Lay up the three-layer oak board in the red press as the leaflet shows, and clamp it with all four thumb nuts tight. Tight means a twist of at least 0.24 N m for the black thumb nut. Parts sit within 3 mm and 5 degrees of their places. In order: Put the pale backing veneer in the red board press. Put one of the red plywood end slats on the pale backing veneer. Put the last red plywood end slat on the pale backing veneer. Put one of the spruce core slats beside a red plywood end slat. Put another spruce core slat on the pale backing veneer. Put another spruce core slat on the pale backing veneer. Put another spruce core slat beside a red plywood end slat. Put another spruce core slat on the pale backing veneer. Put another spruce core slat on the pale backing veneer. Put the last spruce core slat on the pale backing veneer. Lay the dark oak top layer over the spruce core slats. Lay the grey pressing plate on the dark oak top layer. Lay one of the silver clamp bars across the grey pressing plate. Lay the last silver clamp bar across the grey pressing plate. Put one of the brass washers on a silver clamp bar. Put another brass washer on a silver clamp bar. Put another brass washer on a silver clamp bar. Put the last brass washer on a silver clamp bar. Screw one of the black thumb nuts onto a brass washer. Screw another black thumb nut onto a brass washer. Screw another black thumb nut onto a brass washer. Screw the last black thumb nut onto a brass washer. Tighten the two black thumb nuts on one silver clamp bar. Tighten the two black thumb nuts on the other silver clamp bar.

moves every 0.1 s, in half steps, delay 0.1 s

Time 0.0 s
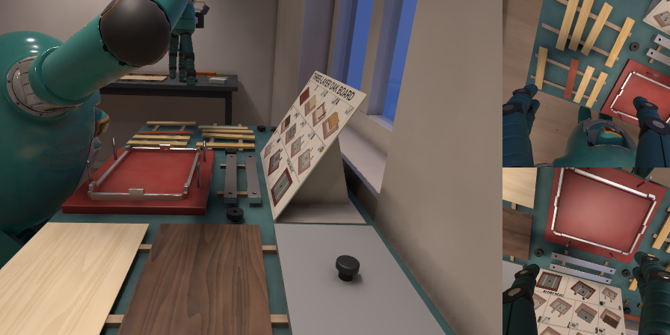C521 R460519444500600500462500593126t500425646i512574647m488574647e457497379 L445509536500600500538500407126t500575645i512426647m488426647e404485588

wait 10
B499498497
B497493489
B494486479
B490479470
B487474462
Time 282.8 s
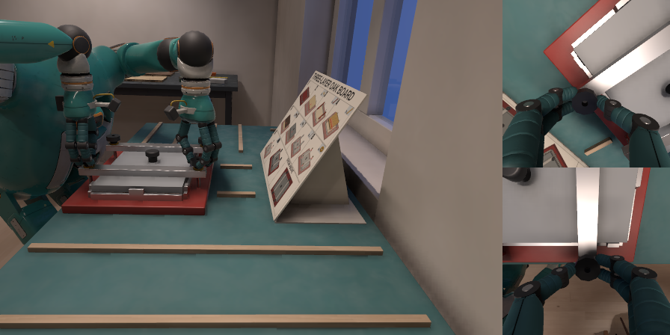C521 R409562429500600500491500400025t500479645i512520646m488522647e362504371 L470564431500600500433500574025t500521645i512481646m488478646e444512501

R500500500500548500500 L500498502500550500500t500480491i500514495m500517494
R500500500500516500500 Lt500483493i500512496m500515495
hold
Lt500482493
hold
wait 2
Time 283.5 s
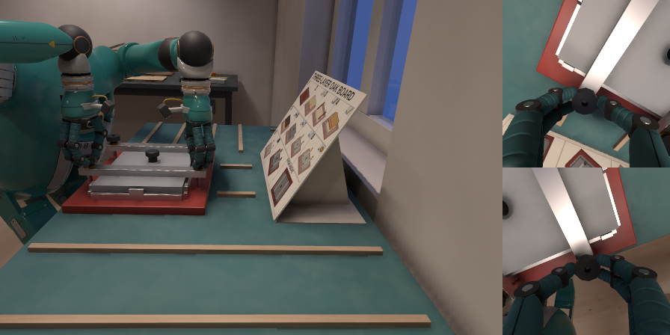C521 R409562429500600500470500405025t500479645i512521646m488522647e362504371 L470564431500600500451500587025t500521645i512480646m488478646e444512501

hold
L500496502
hold
Lt500481492i500514495m500517495
Lt500478491i500516495m500519494
Rt500508498i500495499m500492498 Lt500489496i500508497m500510497
R500498500t500499500i500499500m500499500 L500496500t500501500i500501500m500501500
R500498500500498500500t500499500i500501500m500501500 L500496500500498500500t500502500i500499500m500499500
Rt500498500i500503500m500503500 Lt500502500i500497500m500497500
R500500502500480500500t500497500i500504500m500504500 L498498500500480502500t500503500i500496500m500496500
R500500502500446500500t500496500i500505500m500504500 L498500500500446502500
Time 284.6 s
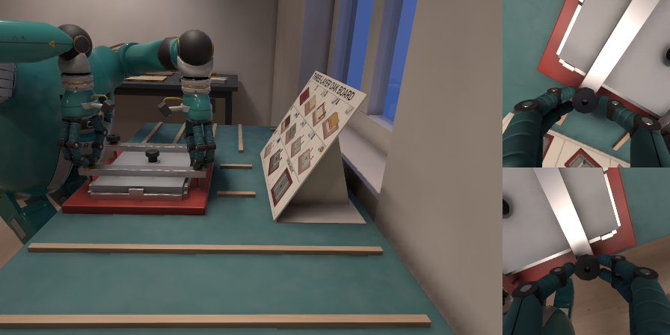C521 R409561429500600500476500403032t500475646i512524647m488525647e362504371 L470563431500600500445500584032t500524645i512477646m488475647e444511501

R498500500500418500500t500496500e498498500 L500502498500418500500
R498500500500400500500 L500502498500400500500
R498500500500390500500 L500500498500390500500i500499500
R500500498500388500500 L500500500502388500500t500501500i500498500
R500500498500388500500 L500500498500388500500t500502500
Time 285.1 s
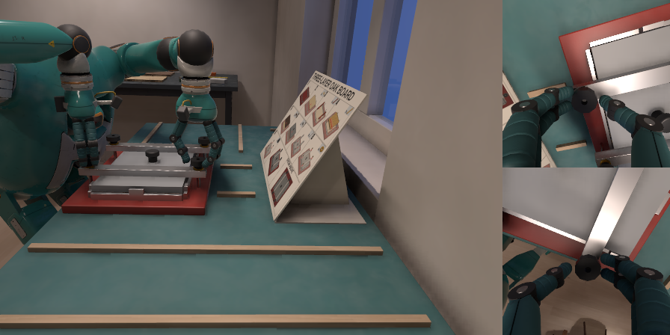C521 R409561429500600500564500423039t500471646i512527647m488528647e362505371 L470563431500600500400500505036t500526645i512474646m488473647e443511501

R500500498500388500500 L500500498500388500500i500498500
R500500500500388500500e500500500 L500500500500388502500
R500500500498390500500 L500500498500388502500
R500500498498390500500 L502500498500388500500
R500500498500388500500 L500502500500388500500
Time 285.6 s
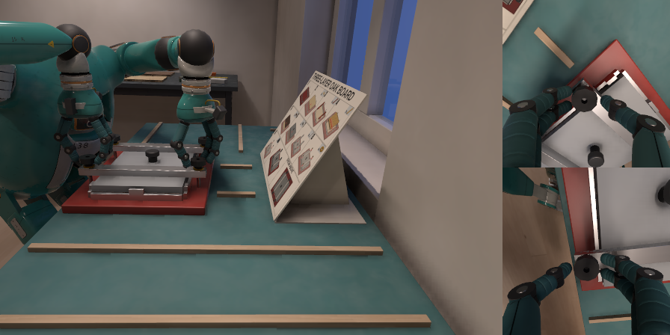C521 R409562429500600500596500529039t500471646i512527647m488528647e362506371 L470563431500600500457500410039t500528645i512473646m488473647e442511500

R502500500500388500500 L502500500500388500500
R502500500500388500500e500502500 L502500500502390500500
R500500498500388500500 L500500500502390500500
R500500498500388500500 L500500500500388500500
R500500500498388500500 L502498502500388500500
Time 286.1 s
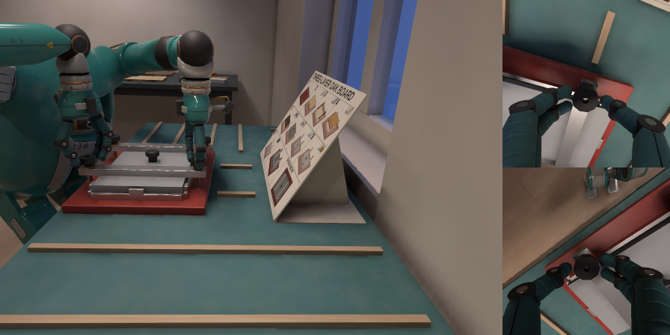C521 R409561428500600500531500595039t500471646i512527647m488528647e362508370 L470563431500600500549500413039t500528645i512473646m488473647e442511500

R502500502498390500500 L502500502500388500500
R502500502500388500500e504502501 L500500500500388500500
R502500500500388500500 L500500502500388500500
R500500500498388500500 L498500502500388502500
R500500502498388500500 L500500502500388502500
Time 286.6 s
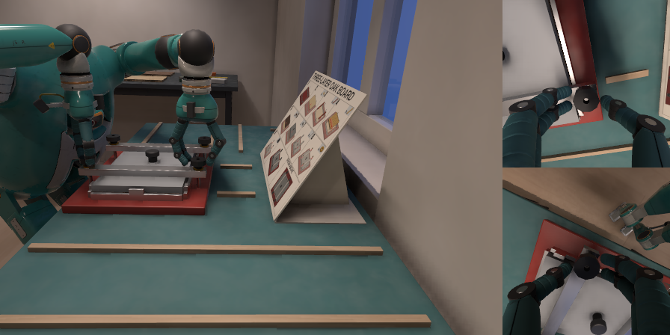C521 R409562429500600500425500566039t500471646i512527647m488528647e363510370 L470563431500600500599500511039t500528645i512473646m488473647e443510500

R502500502500390500500 L500500500500388500500
R500500500500390500500e502504502 L498500500500388500500
R500500500500388500500 L500500502500388500500
R500500502500388500500 L500500502500388500500
R500500502500394500500 L498500500500394502500
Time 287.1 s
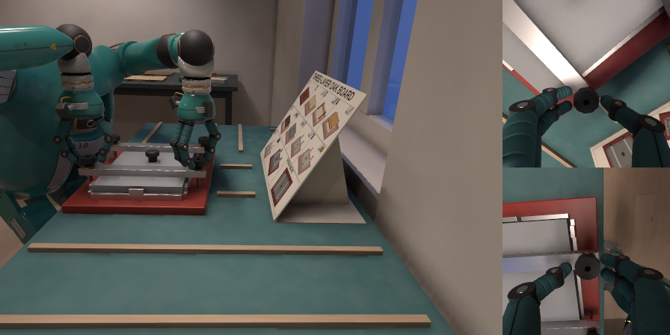C521 R409562429500600500406500467039t500471646i512527647m488528647e364512370 L470563431500600500539500592039t500528645i512473646m488473647e444509501

R498500500498406500500 L498500500500406502500
R498500500498432500500e500500498 L500500500500432500500
R500500502500468500500 L500500500500468500500
hold
R500500500
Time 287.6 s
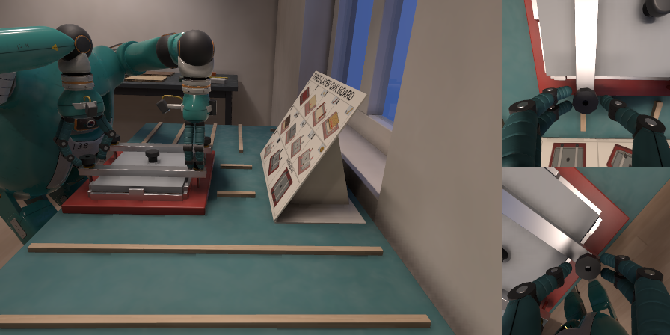C521 R409561429500600500426500432039t500471646i512527647m488528647e365513370 L470563431500600500499500600039t500528645i512473646m488473647e443509501

hold
hold
hold
L500502500
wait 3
R500500498500502500500t500505500i500495500m500494500 L502500500500502500500t500496500i500505500m500506500
R500502498500504500500 L502500502500504500500
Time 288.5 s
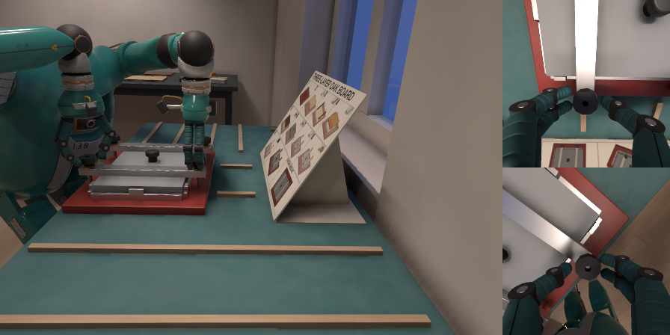C521 R409561429500600500426500433037t500472646i512526647m488527647e364513370 L470563431500600500500500600037t500527645i512473646m488474647e443509501

R500502500500506500500t500505500i500495500m500494500 L500500502500506500500t500496500i500505500
R500500500500512500500t500505500i500495500m500494500 L500500500500512500500t500496500i500505500m500501499
R500500500500536500500t500501500i500499500m500498500 L500502500500538500500t500496500i500505500m500501499
R502500500500566500500t500511496i500492498m500491497 L500500500500566500500t500499500i500501500m500502499
R502500498500590500500t500521491i500485494m500483493 L502500500500588500500t500490496i500507497m500511497
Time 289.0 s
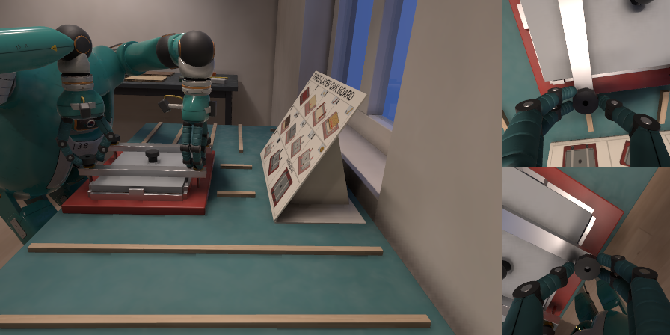C521 R409562429500600500410500457028t500477646i512522647m488522647e364512370 L470563432500600500529500596029t500523646i512479647m488477646e443509501

R502500498500602500500t500525489i500481493m500480492 L502500500500602498500t500481492i500513495m500517495
R500498498500606500500e497486503 L502500500500608498500t500479492i500514495m500517495
R500498498500606500500t500524489m500480492 L502500498500608500500t500477490i500515495m500519494
R500498498500606498500 L502500498500608500500t500475489i500517494m500521493
R500498498502608498500t500519493i500486496m500484495 L501500496500608500500t500474488i500518493m500522492
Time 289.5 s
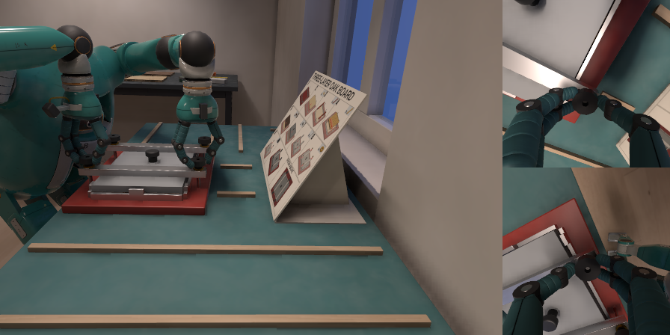C521 R409562428500600500415500552025t500478645i512520646m488521647e363510370 L471564432500600500596500527025t500522645i512481646m488479646e443510501

R500498500502608500500t500517494i500488496m500485495 L499498496498608500500m500521492
R500498500500608500500e498490500 L499498494498608500500t500475488i500517493
R500498500500608500500 L497500495500608498500t500475489i500517494
R498498500500608500500t500520492i500486495m500483494 L497500495500608498500
R498498500500606500500t500522491i500484494m500482493 L495498495500608500500
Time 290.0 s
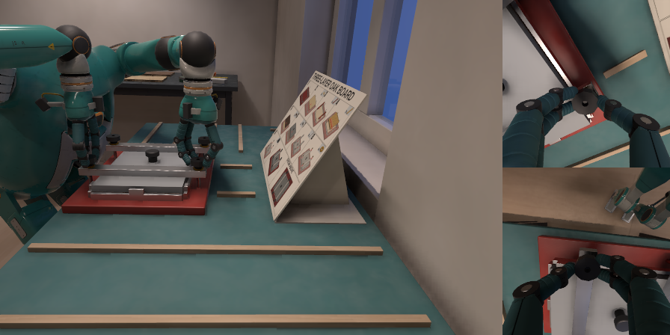C521 R409562428500600500511500599026t500478645i512520646m488521647e362509370 L471564431500600501566500425025t500521645i512481646m488479646e442511500

R500498500500606500500t500521492i500485495m500483494 L495498495498610500500
R500498500500608498500t500517494i500488496m500485495e494486501 L495500497498610500500
R500498500500606498500t500518493 L493500497500608500500
R500498500500596500500t500520492i500486495m500483494 L493498497500608500500
R500498500500582500500t500523491i500484495m500481493 L494498499498606500500
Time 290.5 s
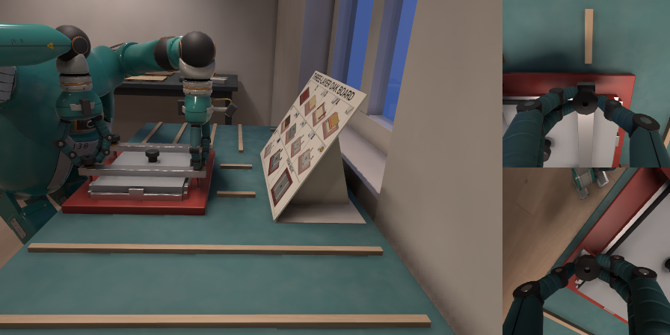C521 R408562429500600500583500556025t500478645i512520646m488521647e362507370 L471564431500600501479500402025t500521645i512481646m488479646e442511499

R500498498500550500500t500524490i500484494m500480492 L494500499498598500500t500476489i500516494m500520493
Rt500523490 L494500501500582500500
Rt500522491i500486495 L494498501500548500500
Rm500480493 L494500501500518500500
hold
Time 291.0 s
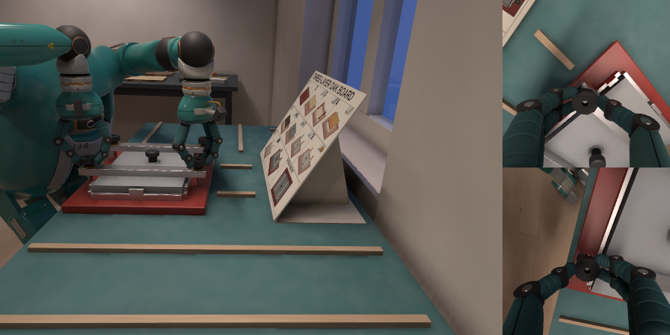C521 R408562429500600500593500537025t500479645i512519646m488522647e362507370 L470564431501600500429500430025t500521645i512481646m488479646e443511500

hold
R498498498500520500500t500520491i500487495m500481493 L498498500500514502500
R498498500500538500500t500520492 L498498500500528502500
R498498498500548500500 L498498500500534500500
R498498498498552500500t500520492m500479493 L498498502500532500500
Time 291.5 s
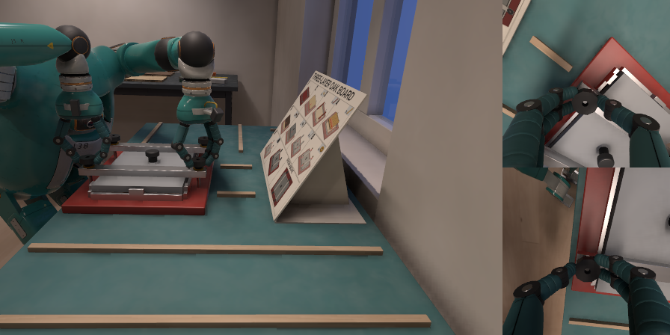C521 R408562429500600501599500516024t500479645i512519646m488523647e361507370 L470564431500600500418500442025t500521645i512481646m488479646e443511500

R498498498498552500500 L498498502500520500500
R497498497500544500500
R497500497500528500500i500488496m500477492
hold
hold
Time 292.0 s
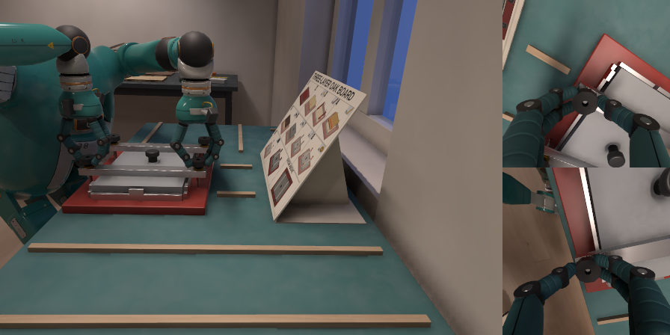C521 R408562430501600500599500486024t500479645i512518646m488524647e362506370 L470564431501600500414500449025t500522645i512481646m488479646e443511500

Rt500519492i500490496 L498500502500522502500
L498500502500544502500
L498500502500558500500
Rt500518493m500478492 L498500502500566500500
L498498502500568500500
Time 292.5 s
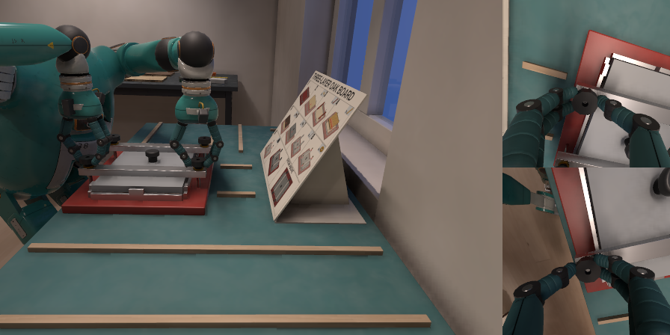C521 R408562430501600500599499486024t500479645i512518646m488524647e362506370 L470564431500600500401500485025t500522645i512481646m488479646e443512500

L500500502500568500500
L501500504500562500500
L501500504500552500500
L503500503500532500500t500475488i500518493
L500500500500514500500
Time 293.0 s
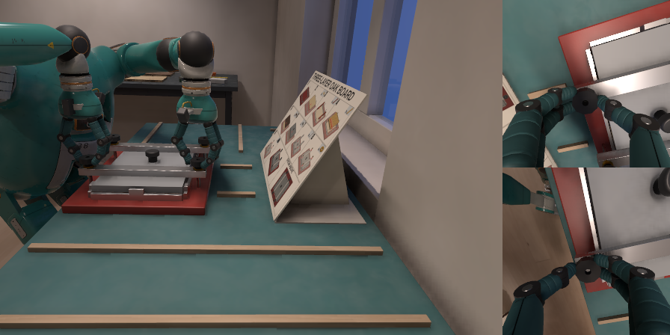C521 R408562430501600500599499486024t500479645i512518646m488524647e362506370 L470564431500600500405500532025t500522645i512479646m488481646e444512501

Li500519493m500517494
hold
R497500495500506502500 L500500500500506500500
R497500497500518502500 L500498500500524500500
R497500497498532500500 L498498498500546500500
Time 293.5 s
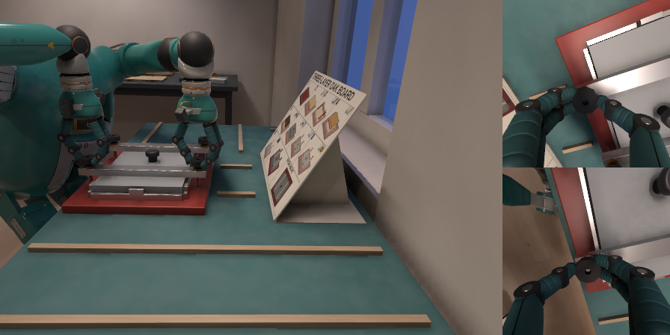C521 R408562430500600500598500478024t500479645i512518646m488524647e362506370 L470564432500600500410500544024t500521644i512479646m488481646e444512501

R497500497498538500500e496488501 L498500498500556500500
R497500497500538500500i500491497m500476491 L497500497500554500500t500476489i500521492m500515494
R497500495500526502500 L497500495500536500500
Li500523491m500512495
L492498491m500509496
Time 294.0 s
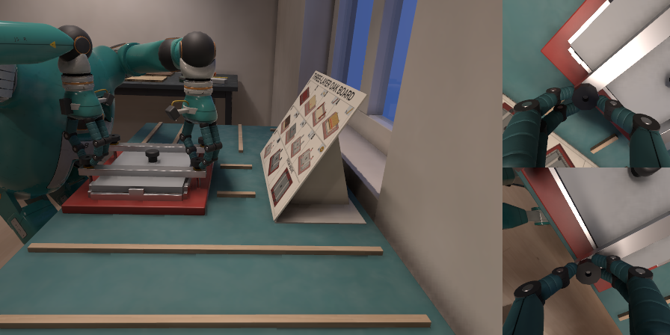C521 R409562430500600500591500459023t500480645i512515645m488524647e362505371 L471564432501600500427500568023t500521644i512477646m488485645e444512501

Ri500495498m500475491
Rt500513496i500496499m500481494 Lt500482492i500518494m500507497
R494498491t500504499i500499500m500493499 Lt500494498i500506498m500502499
Rt500499500i500501500m500501500 L490496490t500501500i500499500m500499500
R494496491t500498500i500502500m500502500 Lt500502500i500498500m500498500
R494492491t500497499i500503499m500503499 L490490492t500502500i500497500m500497500
R496474489498498500500t500496499i500504499m500503499 L489470494t500503500i500496500m500495500
R495458487498494500500t500488500i500516499m500510499 L486452501498498502500t500513500i500489500m500482500
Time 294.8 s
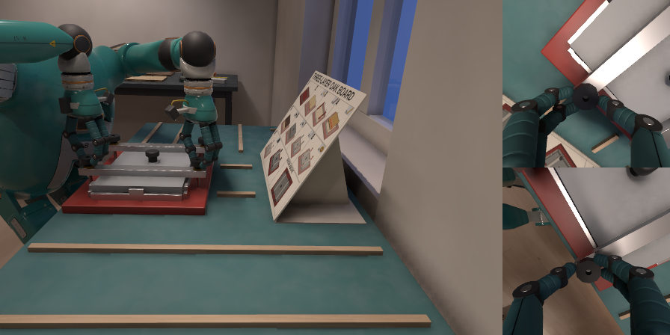C521 R409560430500600500591500459030t500476645i512520647m488528647e361504371 L471563432500600500427500569031t500525645i512474646m488480646e444510501

R497456478500478500500t500481501i500525500m500517500 L483456526500484500500t500521500i500482500m500473499
R501462467500460500500t500483501i500521501m500513500 L481470547500474500500t500516500i500486500m500479500
R504466460500454500500i500511500 L480478558500470502500t500508500m500490500
R502464451498446500500 L473476565500464502500t500502501
R503458436498428500500 L462472580500456500500
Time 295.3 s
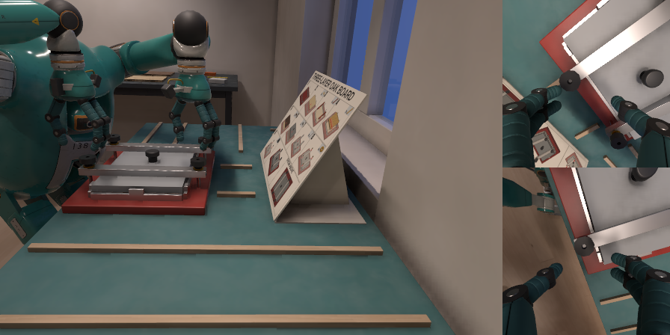C521 R409548420500600500600500494069t500456646i512543646m488543647e353502371 L465552444500600500413501550070t500544645i512458646m488457646e455505517

R503452428500416502500 L456470593500448502500
R502452424498412502500 L456468601500444502500
R503456430498418500500 L455468604502442502500
R503464446498436500500 L453468604503442503500e514470593
R501476465498458500500 L454468602501444504500e506466593
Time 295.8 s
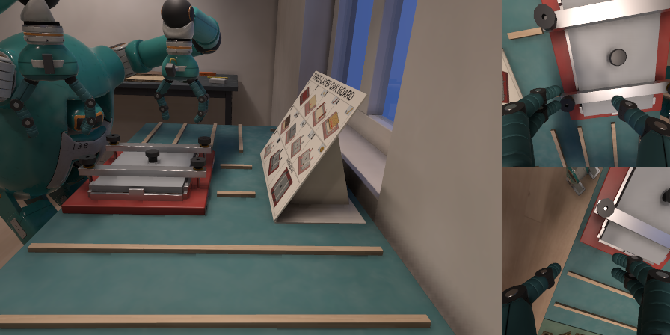C521 R409536401500600501578500563070t500456646i512543646m488543647e345501371 L452544471501600500400501499070t500544646i512457646m488457646e463498544

R501490484498480500500 L456468601500444502500e498468588
R501498496 L458470593500448502500e493472583
L466476571502460502500e491476563
L479484545502474502500
L490492521502486502500
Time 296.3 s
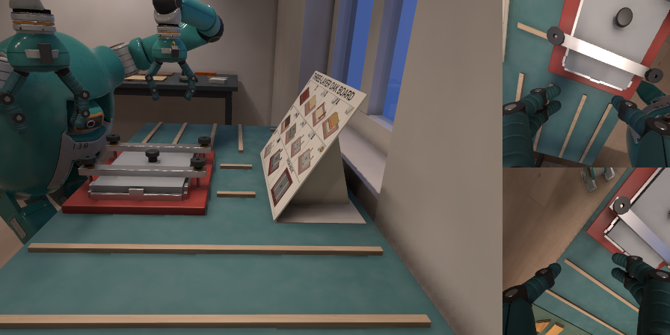C521 R409534399500600500572500569070t500456646i512543646m488543647e345500371 L443537492501600499408501461070t500544646i512457646m488457646e462491564

L499498504500496502500
hold
hold
hold
hold
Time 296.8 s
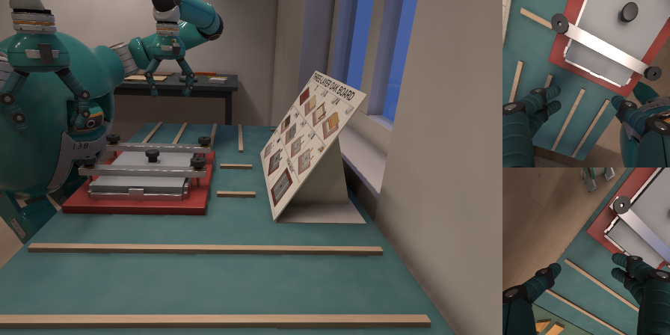C521 R409535399500600500572501569070t500456646i512543646m488543647e345500371 L442536494500600500409500458070t500544646i512457646m488457646e462491564

hold
hold
hold
hold
hold
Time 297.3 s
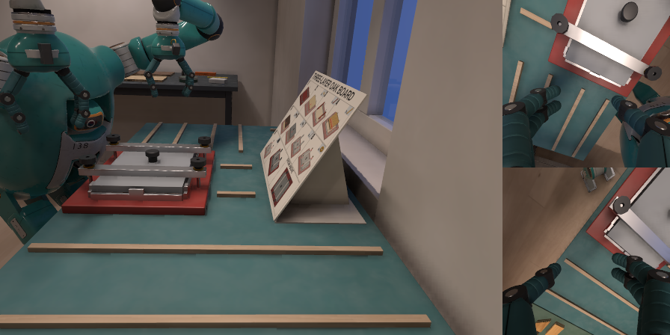C521 R409535399500600500572500569070t500456646i512543646m488543647e345500371 L442536493500600500409500458070t500544646i512457646m488457646e462491564

hold
hold
hold
hold
hold
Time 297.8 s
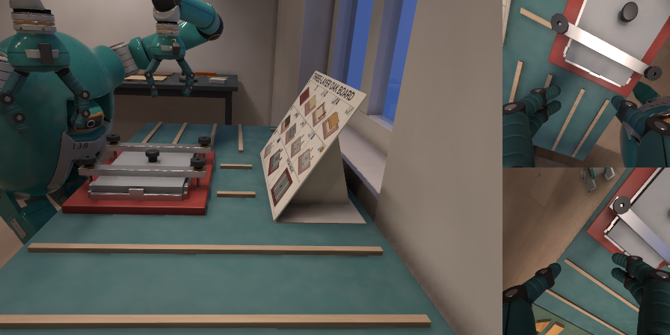C521 R409535399500600500572500569070t500456646i512543646m488543647e345500371 L442536493500600500409500458070t500544646i512457646m488457646e462491564

done
